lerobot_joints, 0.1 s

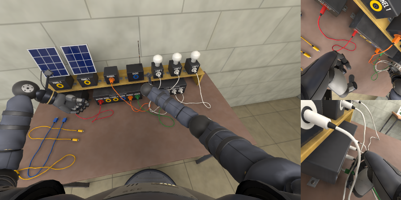R joints 46 -1 -57 58 -3 -99 133, 625 -80 27, 33 3 -95, 12 -99 1, 1, tips 17 35 106, 19 56 108, 6 46 63, -10 44 55, -22 42 51. L joints 9 45 8 100 85 -98 94, 457 304 186, -1 -97 -25, -24 -24 94, 7, tips 17 -31 106, 18 -63 108, 6 -44 74, -10 -41 66, -21 -39 59. Torso joints 772. Base. Head 0 53. Camera 124 0 656, 61 0 -80, 0 -100 0
{"right_j1.pos": 45.9, "right_j2.pos": -1.4, "right_j3.pos": -57.4, "right_j4.pos": 57.7, "right_j5.pos": -3.3, "right_j6.pos": -99.2, "right_j7.pos": 133.2, "right_grip.pos": 1, "right_thumb_x.pos": 16.7, "right_thumb_y.pos": 34.7, "right_thumb_z.pos": 105.8, "right_index_x.pos": 18.6, "right_index_y.pos": 56.4, "right_index_z.pos": 107.9, "right_middle_x.pos": 6.2, "right_middle_y.pos": 45.6, "right_middle_z.pos": 62.7, "right_ring_x.pos": -9.8, "right_ring_y.pos": 43.7, "right_ring_z.pos": 55.3, "right_little_x.pos": -22.4, "right_little_y.pos": 41.6, "right_little_z.pos": 50.9, "left_j1.pos": 9.1, "left_j2.pos": 45.0, "left_j3.pos": 8.2, "left_j4.pos": 99.7, "left_j5.pos": 85.3, "left_j6.pos": -98.3, "left_j7.pos": 93.5, "left_grip.pos": 7, "left_thumb_x.pos": 17.3, "left_thumb_y.pos": -31.3, "left_thumb_z.pos": 106.0, "left_index_x.pos": 17.9, "left_index_y.pos": -63.1, "left_index_z.pos": 107.7, "left_middle_x.pos": 6.4, "left_middle_y.pos": -43.6, "left_middle_z.pos": 73.9, "left_ring_x.pos": -9.9, "left_ring_y.pos": -40.5, "left_ring_z.pos": 66.0, "left_little_x.pos": -21.0, "left_little_y.pos": -39.2, "left_little_z.pos": 59.3, "t1.pos": 772.4, "forward.pos": 0.0, "left.pos": 0.0, "turn_left.pos": 0.0, "pan.pos": 0.0, "tilt.pos": 52.7}

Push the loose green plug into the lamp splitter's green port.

{"right_j1.pos": 48.7, "right_j2.pos": -2.1, "right_j3.pos": -60.1, "right_j4.pos": 53.8, "right_j5.pos": 0.1, "right_j6.pos": -97.5, "right_j7.pos": 134.5, "right_grip.pos": 0, "right_thumb_x.pos": 18.7, "right_thumb_y.pos": 46.7, "right_thumb_z.pos": 100.8, "right_index_x.pos": 20.6, "right_index_y.pos": 44.4, "right_index_z.pos": 101.9, "right_middle_x.pos": 6.3, "right_middle_y.pos": 45.3, "right_middle_z.pos": 62.0, "right_ring_x.pos": -10.2, "right_ring_y.pos": 43.7, "right_ring_z.pos": 55.1, "right_little_x.pos": -22.0, "right_little_y.pos": 41.5, "right_little_z.pos": 51.1, "left_j1.pos": 9.6, "left_j2.pos": 45.0, "left_j3.pos": 8.0, "left_j4.pos": 99.4, "left_j5.pos": 85.3, "left_j6.pos": -98.4, "left_j7.pos": 93.5, "left_grip.pos": 7, "left_thumb_x.pos": 17.4, "left_thumb_y.pos": -31.1, "left_thumb_z.pos": 106.0, "left_index_x.pos": 17.9, "left_index_y.pos": -63.0, "left_index_z.pos": 107.6, "left_middle_x.pos": 6.4, "left_middle_y.pos": -43.7, "left_middle_z.pos": 74.1, "left_ring_x.pos": -9.9, "left_ring_y.pos": -40.5, "left_ring_z.pos": 66.2, "left_little_x.pos": -21.5, "left_little_y.pos": -39.2, "left_little_z.pos": 58.7, "t1.pos": 771.3, "forward.pos": -0.1, "left.pos": 0.0, "turn_left.pos": 0.0, "pan.pos": 0.0, "tilt.pos": 52.7}
